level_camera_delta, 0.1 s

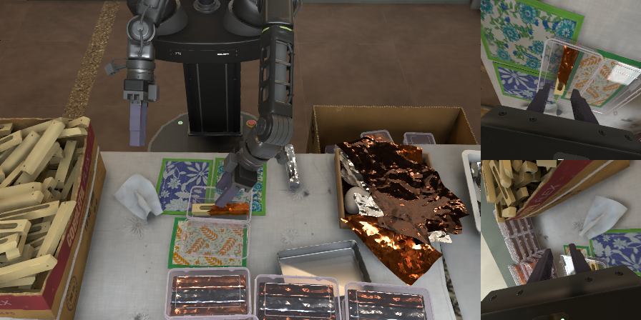R -245 852 818, -5 71 -71, 6 71 70, 35. L -45 980 757, -47 88 0, 0 0 -100, 43. Camera 1063, 0 75 66, 100 0 0

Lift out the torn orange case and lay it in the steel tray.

R500500500500500500500 L500504499
